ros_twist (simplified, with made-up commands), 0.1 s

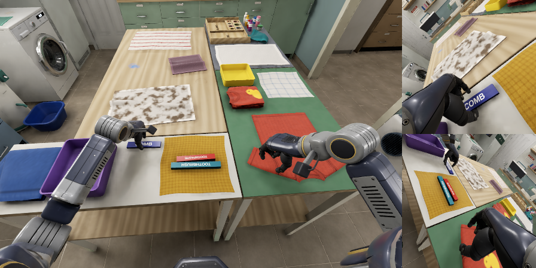R 400 -239 125, 0 0 -100, 82 57 0, 28, tips 15 17 124, 15 76 125, 7 44 74, -10 40 66, -22 39 59. L 583 212 30, 1 0 -100, -100 3 -1, 27, tips 15 -17 125, 16 -76 126, 7 -43 74, -10 -40 66, -22 -39 60. Base. Camera 110 -4 620, 65 -3 -76, -5 -100 0

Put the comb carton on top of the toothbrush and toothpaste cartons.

right_twist: {linear: {x: 0.000, y: 0.000, z: 0.000}, angular: {x: 0.00, y: 0.00, z: 0.00}}
right_gripper: {position: 0.027}
right_thumb: {thumb_x: 0.000, thumb_y: 0.000, thumb_z: 0.000}
right_index: {index_x: 0.000, index_y: 0.000, index_z: 0.000}
right_middle: {middle_x: 0.000, middle_y: 0.000, middle_z: 0.000}
right_ring: {ring_x: 0.000, ring_y: 0.000, ring_z: 0.000}
right_little: {little_x: 0.000, little_y: 0.000, little_z: 0.000}
left_twist: {linear: {x: 0.001, y: 0.000, z: -0.069}, angular: {x: 0.00, y: 0.00, z: 0.00}}
left_gripper: {position: 0.028}
left_thumb: {thumb_x: 0.000, thumb_y: 0.000, thumb_z: 0.000}
left_index: {index_x: 0.000, index_y: 0.000, index_z: 0.000}
left_middle: {middle_x: 0.000, middle_y: 0.000, middle_z: 0.000}
left_ring: {ring_x: 0.000, ring_y: 0.000, ring_z: 0.000}
left_little: {little_x: 0.000, little_y: 0.000, little_z: 0.000}
cmd_vel: {linear: {x: 0.000, y: 0.000}, angular: {z: 0.00}}
